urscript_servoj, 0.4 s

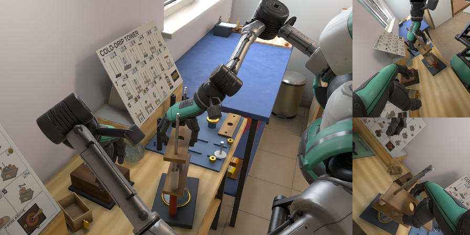R joints 119 20 -104 114 70 -73 84, 432 56 1030, 1 -6 -100, 97 25 -1, 52, tips 15 13 124, 24 80 125, 6 80 125, -10 42 56, -22 42 51. L joints 72 60 -39 87 106 -97 -50, 490 298 1100, 0 0 -100, -21 98 0, 66, tips 15 -6 124, 24 -86 125, 6 -87 126, -10 -40 66, -21 -39 60. Torso joints 270. Base. Camera 186 704 1565, 31 -78 -55, -92 -40 4
servoj([2.0794, 0.3464, -1.8179, 1.9936, 1.2274, -1.2681, 1.4693]) # right
rq_move(116) # right
set_thumb([0.015, 0.013, 0.124]) # right
set_index([0.024, 0.080, 0.125]) # right
set_middle([0.006, 0.080, 0.125]) # right
set_ring([-0.010, 0.042, 0.056]) # right
set_little([-0.022, 0.042, 0.051]) # right
servoj([1.2498, 1.0422, -0.6731, 1.5155, 1.8546, -1.6966, -0.8705]) # left
rq_move(81) # left
set_thumb([0.015, -0.006, 0.124]) # left
set_index([0.024, -0.086, 0.125]) # left
set_middle([0.006, -0.087, 0.126]) # left
set_ring([-0.010, -0.040, 0.066]) # left
set_little([-0.021, -0.039, 0.060]) # left
set_torso([0.270])
set_base([0.000, 0.000, 0.0000])

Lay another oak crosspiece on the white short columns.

servoj([2.0287, 0.3246, -1.8824, 2.0012, 1.1349, -1.2300, 1.5342]) # right
rq_move(155) # right
set_thumb([0.016, 0.037, 0.120]) # right
set_index([0.023, 0.068, 0.124]) # right
set_middle([0.006, 0.067, 0.122]) # right
set_ring([-0.011, 0.042, 0.056]) # right
set_little([-0.021, 0.041, 0.051]) # right
servoj([1.2512, 1.0425, -0.6723, 1.5163, 1.8553, -1.6975, -0.8694]) # left
set_index([0.024, -0.087, 0.125]) # left
set_base([0.000, 0.000, -0.0001])
